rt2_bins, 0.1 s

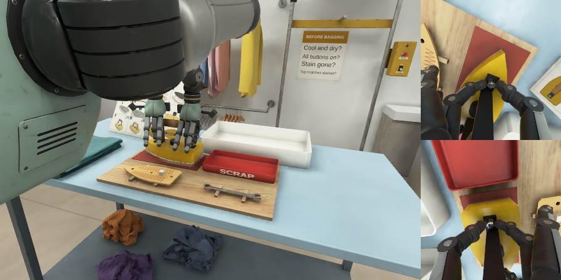R 619 -91 94, 0 0 -100, -100 10 0, 15, tips 0 -18 145, 23 86 142, 0 15 147, -23 86 142. L 621 54 94, 0 -1 -100, 95 31 0, 15, tips 0 17 145, 23 -89 139, 0 -15 146, -23 -90 139. Base. Camera -168 -405 417, 89 28 -35, 31 -95 3

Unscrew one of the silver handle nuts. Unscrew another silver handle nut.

0 128 128 128 128 128 117 223 128 129 128 128 132 125 128 126 128 128 133 124 128 128 128 128 127 122 224 128 126 128 128 123 124 128 129 128 128 123 124 128 128 128
